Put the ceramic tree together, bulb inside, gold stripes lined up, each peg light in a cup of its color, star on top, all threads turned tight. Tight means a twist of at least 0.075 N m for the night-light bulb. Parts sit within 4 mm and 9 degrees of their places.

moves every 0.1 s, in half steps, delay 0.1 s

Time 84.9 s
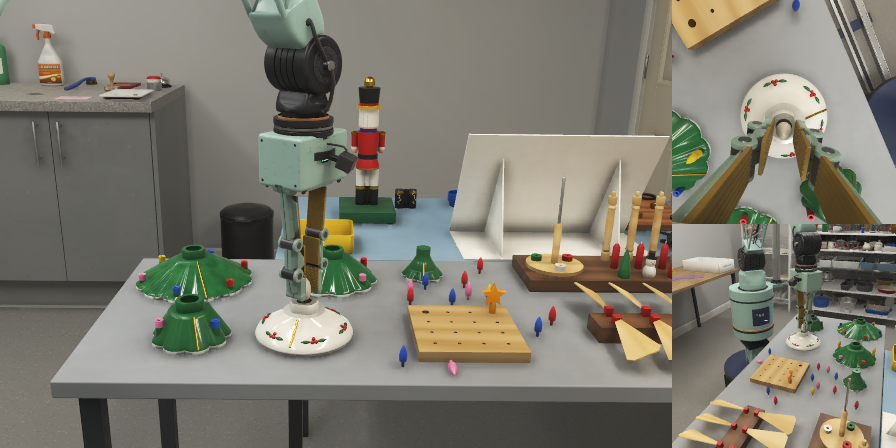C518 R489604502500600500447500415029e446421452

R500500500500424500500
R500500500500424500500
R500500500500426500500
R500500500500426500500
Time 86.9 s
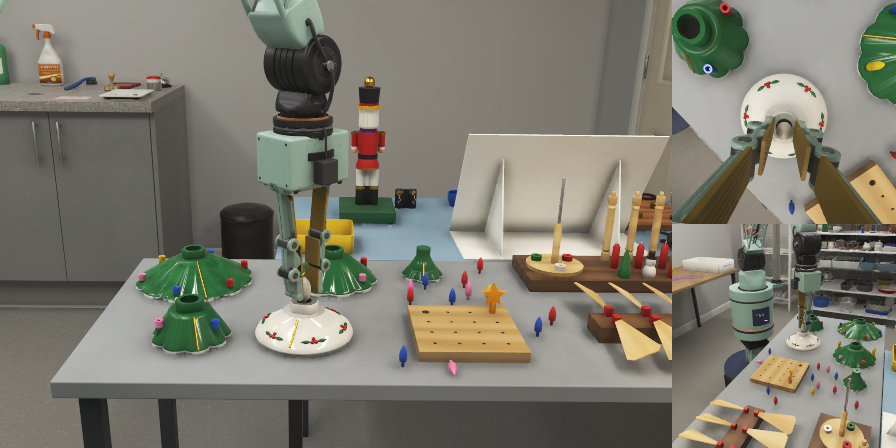C518 R489604502500600500567500574029e446421452

R500500500500424500500
R500500500500424500500
R500500500500424500500
R500500500500430500500
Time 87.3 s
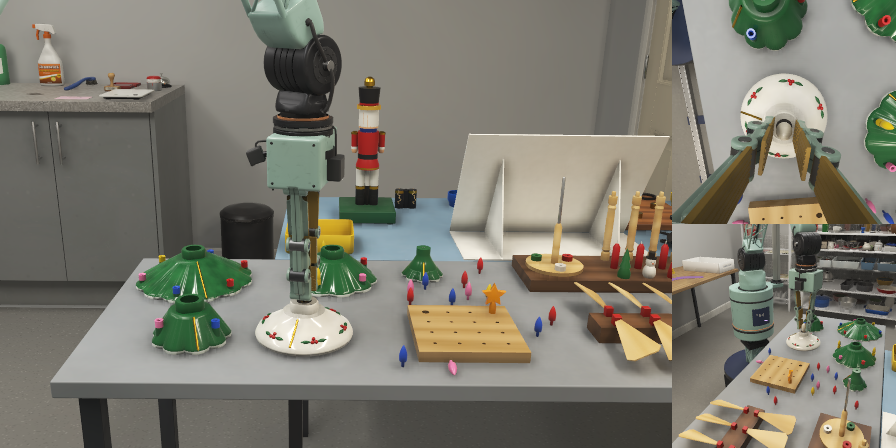C518 R489604502500600500515500599029e446421452

R500500500500458500500
hold
hold
hold
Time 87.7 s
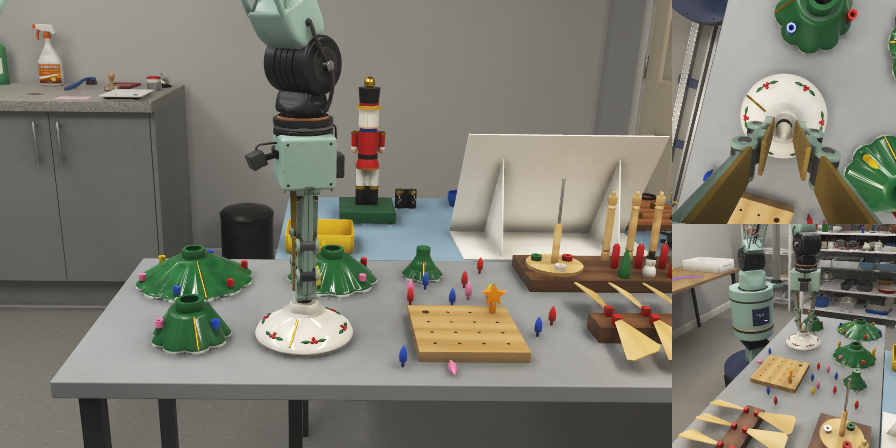C518 R489604502500600500481500598029e446421452

R500500500500500500488
hold
hold
hold
hold
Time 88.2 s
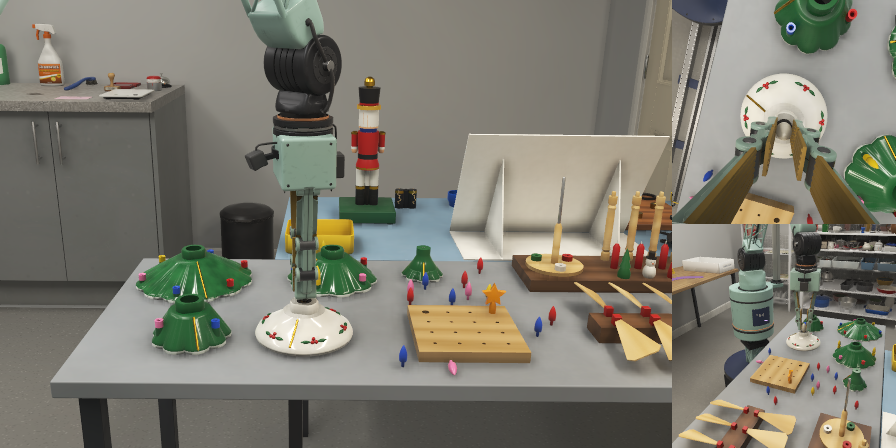C518 R489604502500600500481500598021e446421452

hold
R500500500500516500500
R500500500500546500500
R500500500500566500500
R500500500500570500500
